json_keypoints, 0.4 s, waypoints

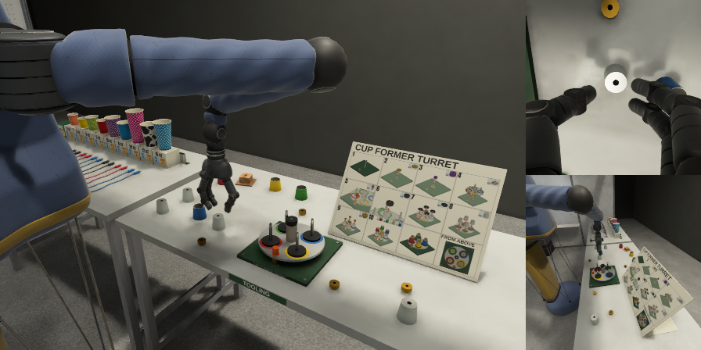R 609 -156 89, -1 0 -100, -5 100 0, 46, tips 0 -35 176, 15 33 178, -15 33 178. Base. Camera -248 -944 710, 75 53 -40, 57 -82 -2
{"arm": {"points": [609.4, -155.6, 209.5, 610.3, -188.6, 89.5, 606.8, -122.7, 89.5], "thumb": [0.0, -35.2, 176.3], "index": [15.2, 33.4, 177.9], "middle": [-15.2, 33.4, 178.3]}, "base": [0.0, 0.0, 0.000]}

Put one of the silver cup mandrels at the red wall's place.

{"arm": {"points": [602.3, -153.7, 165.2, 604.7, -186.7, 45.2, 601.1, -120.5, 45.3], "thumb": [0.0, -35.1, 176.4], "index": [15.2, 33.9, 178.2], "middle": [-15.2, 33.7, 177.7]}}
